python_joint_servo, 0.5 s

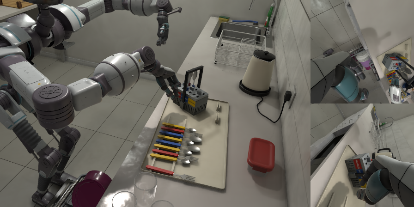R joints 121 34 -86 110 56 -58 -4, 780 48 1013, 58 -18 -79, 24 97 -4, 4, tips 22 41 153, 24 75 155, 8 54 93. L joints 91 93 -52 105 143 -77 109, 588 413 1139, 16 -99 0, -1 0 100, 29, tips 22 -34 153, 30 -82 155, 6 -83 154. Torso joints 379. Base. Camera 1009 -1040 1699, -23 80 -56, 94 32 7
right.servo_j([2.110, 0.589, -1.507, 1.920, 0.969, -1.010, -0.068])
right.gripper.move(0.004)
right.move_thumb(0.022, 0.041, 0.153)
right.move_index(0.024, 0.075, 0.155)
right.move_middle(0.008, 0.054, 0.093)
left.servo_j([1.583, 1.626, -0.904, 1.837, 2.498, -1.339, 1.902])
left.gripper.move(0.029)
left.move_thumb(0.022, -0.034, 0.153)
left.move_index(0.030, -0.082, 0.155)
left.move_middle(0.006, -0.083, 0.154)
torso.move(0.379)
base.move(0.000, 0.000, 0.000)

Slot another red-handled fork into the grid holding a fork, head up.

right.servo_j([2.056, 0.637, -1.427, 1.621, 1.605, -1.003, -0.577])
right.move_thumb(0.021, 0.040, 0.153)
right.move_index(0.024, 0.076, 0.154)
left.servo_j([1.584, 1.625, -0.904, 1.836, 2.498, -1.340, 1.903])
left.move_middle(0.006, -0.082, 0.154)
